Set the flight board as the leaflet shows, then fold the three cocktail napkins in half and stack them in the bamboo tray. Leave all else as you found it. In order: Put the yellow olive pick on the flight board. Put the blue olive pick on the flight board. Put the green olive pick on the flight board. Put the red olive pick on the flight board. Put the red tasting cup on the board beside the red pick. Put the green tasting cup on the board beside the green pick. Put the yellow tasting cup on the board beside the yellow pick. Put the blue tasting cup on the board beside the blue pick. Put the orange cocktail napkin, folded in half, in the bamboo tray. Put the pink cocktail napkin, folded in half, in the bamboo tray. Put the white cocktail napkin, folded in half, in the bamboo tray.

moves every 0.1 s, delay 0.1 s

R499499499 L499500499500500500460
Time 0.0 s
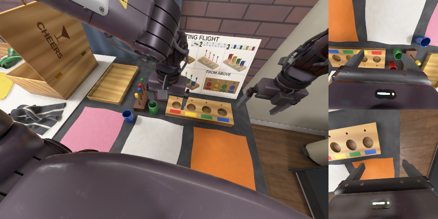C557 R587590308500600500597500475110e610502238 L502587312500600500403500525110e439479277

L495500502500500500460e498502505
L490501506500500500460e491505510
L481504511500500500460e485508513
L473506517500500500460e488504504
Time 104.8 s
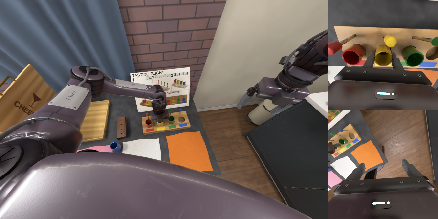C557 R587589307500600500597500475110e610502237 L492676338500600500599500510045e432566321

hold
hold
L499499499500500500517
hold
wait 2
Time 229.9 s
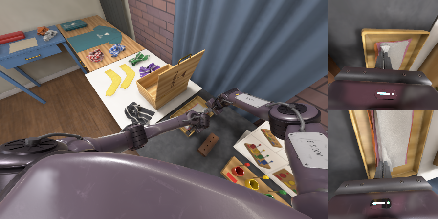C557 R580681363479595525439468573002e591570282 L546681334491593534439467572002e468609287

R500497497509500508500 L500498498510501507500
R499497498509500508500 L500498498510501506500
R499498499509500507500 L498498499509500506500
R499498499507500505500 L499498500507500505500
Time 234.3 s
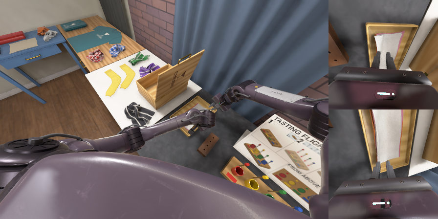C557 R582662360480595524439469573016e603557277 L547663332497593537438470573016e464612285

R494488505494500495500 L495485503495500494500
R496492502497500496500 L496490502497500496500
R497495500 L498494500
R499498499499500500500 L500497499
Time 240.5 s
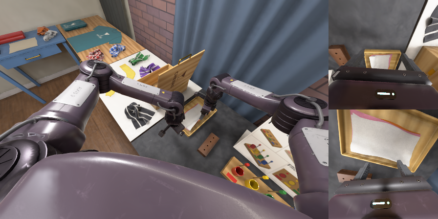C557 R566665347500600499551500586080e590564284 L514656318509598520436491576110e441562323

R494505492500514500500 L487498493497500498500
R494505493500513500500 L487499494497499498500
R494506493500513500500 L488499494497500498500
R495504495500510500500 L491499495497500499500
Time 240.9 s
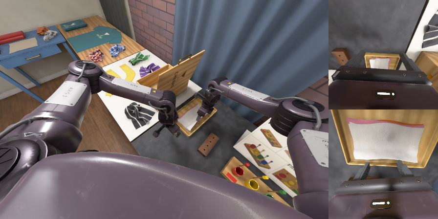C557 R563668344500600499568501573080e591567284 L508656316512598514435497576110e432562322

R497503496500507500500 L494499496
R498502497500504500500 L496499498499500500500
hold
hold
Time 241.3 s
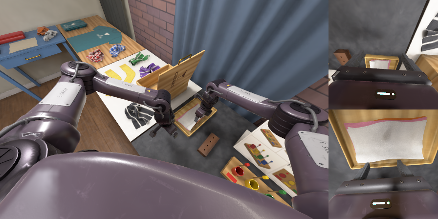C557 R562670343500600499577501564080e591569283 L505656315513598511436500576110e428562321

hold
hold
hold
R502498499
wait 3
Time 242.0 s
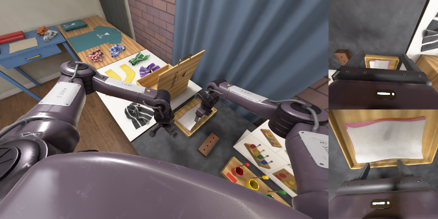C557 R562669343500600499577501564080e591568283 L505656315513599511436500577110e428562321

R500500498
R499501499
R499503500
R499504501501500500500
R499504501
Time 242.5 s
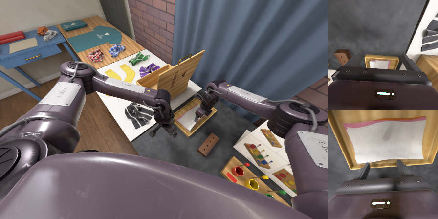C557 R562670344500600499577501564080e590569283 L505655315513599511436500577110e428562321

R500504500
R500504500
R499504500
R499505500
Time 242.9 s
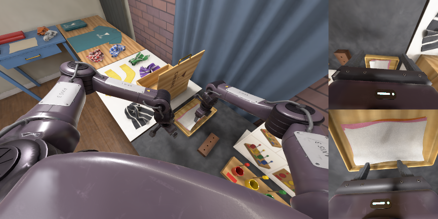C557 R562672344500600500577500564080e589570284 L505656315513599511436500577110e428562321

R500505499
R500504499
R500504499
R500505499
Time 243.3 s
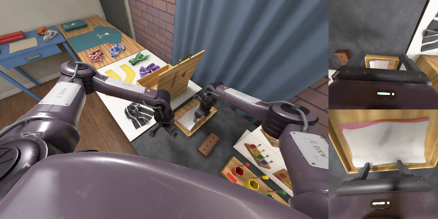C557 R562675345500600500577500564080e588571284 L505656315513599511436500577110e428562321

R500505499
R500504499
R500504498
R500505498
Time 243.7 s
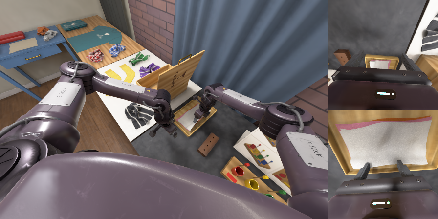C557 R562677345500600500577500564080e586573284 L505656315513599511436500577110e428562321

R500505498
R501504498
R501504497
R501504497
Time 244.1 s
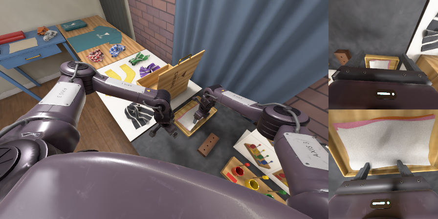C557 R562680345500600500577500564080e585574284 L505655315513599511436500577110e428562321

R501504497
R501504497
R501504497
R501504497
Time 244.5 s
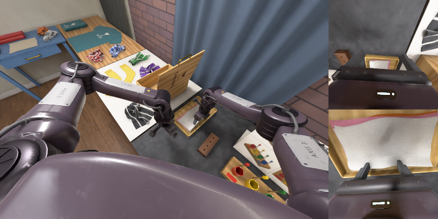C557 R563682344500600500577500564080e585575284 L505656315513599511436500577110e428562321

R501503497
hold
hold
hold
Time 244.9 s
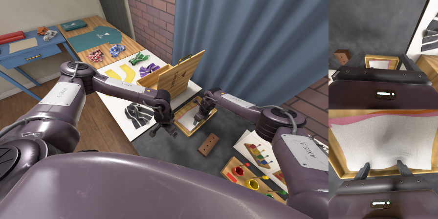C557 R563684344500600500577500564080e585576283 L505656315513599511436500577110e428562321

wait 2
R500494498
R500487498
R499479499
R499473498
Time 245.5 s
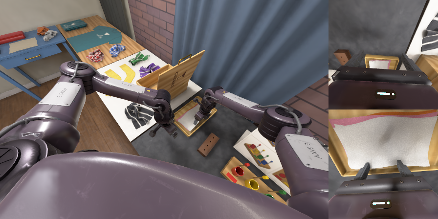C557 R563680343500600500577500564080e587575283 L505656315513599511436500577110e428562321

R500468495e513482499
R500467491
R500468487
R501470483500500500500
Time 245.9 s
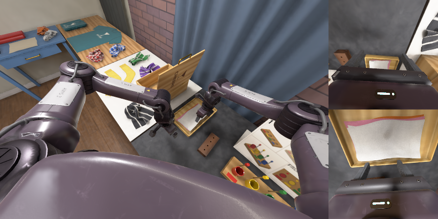C557 R563666341500600500577500564080e594567282 L505655315513599511436500577110e428562321

R501471481
R501473479
R502476478e514481492
R502480478e512479493 L500500499
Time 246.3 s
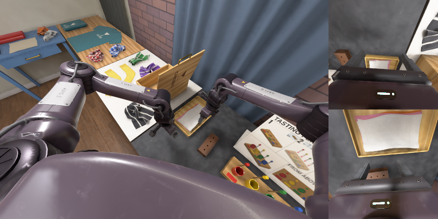C557 R563654333500600501577500564080e603562276 L505655315513599511436500577110e428562321

R501484482e509485494
R500490487e506492496 Le501497501
R500495493
hold
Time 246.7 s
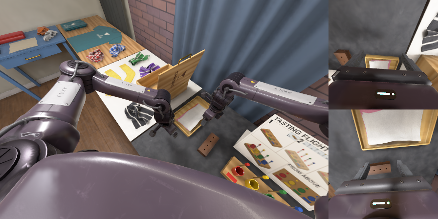C557 R564648327500600501577500564080e608555273 L505655315513599511436500577110e428562321

hold
hold
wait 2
R500498493500500500530e500494501
R499496485e505489495
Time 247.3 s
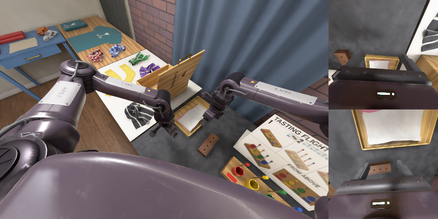C557 R564648326500600500577500564080e608554272 L505655315513599511436500577110e429561321

R499493476e509491491
R499491468
R499490463e515493482
R498489461e512487483
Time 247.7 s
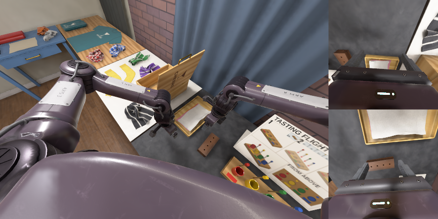C557 R564645317500600500577500564093e612550268 L505655315513599511436500577110e429561321

R498490460e513488482
R498490461
R498490462e509495483
R499491466e507490485
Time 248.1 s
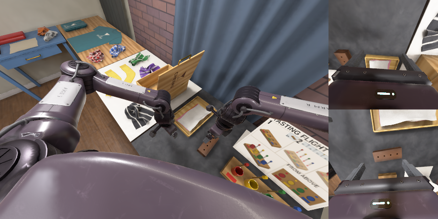C557 R563642300500600501577500564110e619547259 L505656315513599511436500577110e429562322

R499493474e506491488
R499495482e503495493
R499498491
R499499497 L499500499
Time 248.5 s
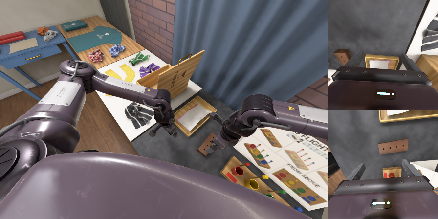C557 R563638288500600501577500564110e621543253 L505655315513599511436500576110e428561322

hold
hold
hold
hold
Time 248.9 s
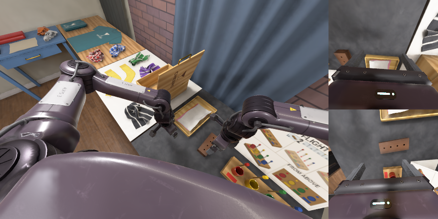C557 R563638288500600500577500564110e622543253 L505656315513599511436500577110e428561322

hold
hold
hold
hold
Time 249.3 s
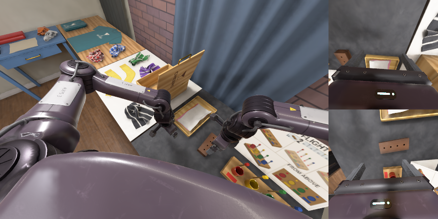C557 R563638288500600500577500564110e622543253 L505655315513599511436500577110e428561322

hold
hold
hold
hold
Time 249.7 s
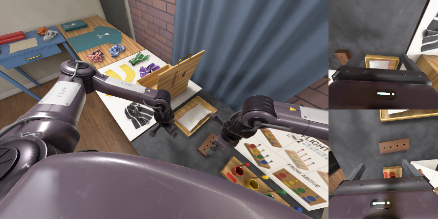C557 R563638288500600500577500564110e622543253 L505655315513599511436500577110e428561322

done
